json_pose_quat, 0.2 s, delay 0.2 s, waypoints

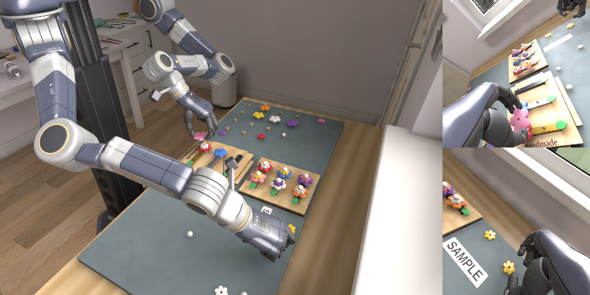R 687 -239 52, -4 17 -98, 95 30 1, 20, tips 17 23 106, 17 71 108, 6 44 74, -10 40 66, -22 39 59. L 372 -6 115, 1 0 -100, -97 -26 -1, 34, tips 15 -22 124, 24 -70 125, 6 -71 125, -10 -43 56, -22 -42 51. Base. Camera 798 -617 614, -40 69 -60, 88 48 -3
{"right": {"position": [0.687, -0.239, 0.052], "rotation": [0.069, -0.589, -0.803, -0.058], "gripper": 0.020, "thumb": [0.017, 0.023, 0.106], "index": [0.017, 0.071, 0.108], "middle": [0.006, 0.044, 0.074], "ring": [-0.010, 0.040, 0.066], "little": [-0.022, 0.039, 0.059]}, "left": {"position": [0.372, -0.006, 0.115], "rotation": [0.004, -0.794, 0.607, -0.001], "gripper": 0.034, "thumb": [0.015, -0.022, 0.124], "index": [0.024, -0.070, 0.125], "middle": [0.006, -0.071, 0.125], "ring": [-0.010, -0.043, 0.056], "little": [-0.022, -0.042, 0.051]}, "base": [0.000, 0.000, 0.000]}

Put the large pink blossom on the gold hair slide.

{"right": {"position": [0.688, -0.241, 0.044], "rotation": [0.066, -0.592, -0.801, -0.057], "thumb": [0.017, 0.022, 0.106], "little": [-0.021, 0.039, 0.059]}, "left": {"position": [0.362, -0.025, 0.103], "rotation": [0.002, -0.800, 0.600, 0.000], "gripper": 0.019, "thumb": [0.015, -0.030, 0.123], "index": [0.024, -0.066, 0.124], "middle": [0.006, -0.067, 0.124], "ring": [-0.011, -0.043, 0.056]}, "base": [-0.001, 0.000, 0.000]}
